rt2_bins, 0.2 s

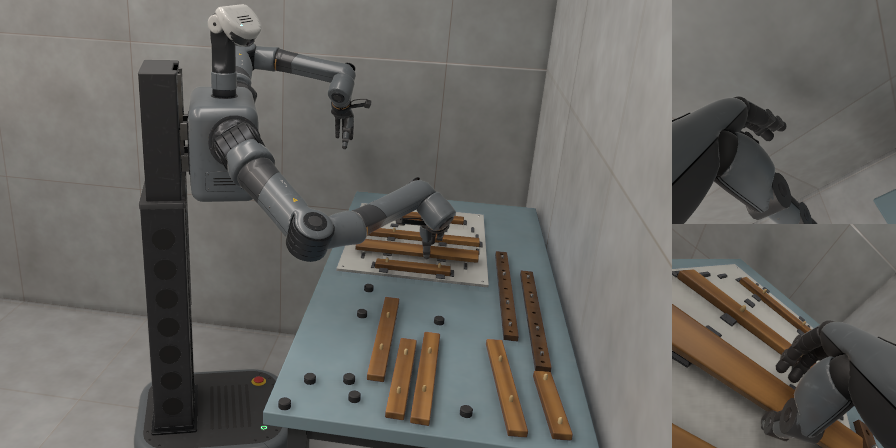R 581 -159 44, 8 26 -96, 32 91 27, 45, tips 17 16 124, 26 78 124, 6 77 125, -13 40 66. L 462 449 167, 0 0 -100, -26 -97 0, 96, tips 17 13 122, 29 -106 123, 6 -107 125, -18 -107 121. Base. Camera 20 -1840 814, 17 91 -38, 99 -16 4

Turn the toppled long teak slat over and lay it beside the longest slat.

0 128 128 124 128 128 128 152 128 130 127 128 128 128 128 128 128 128 128 128 128 128 128 128 128 128 0 128 128 128 128 128 128 128 128 128 128 128 128 128 128 128
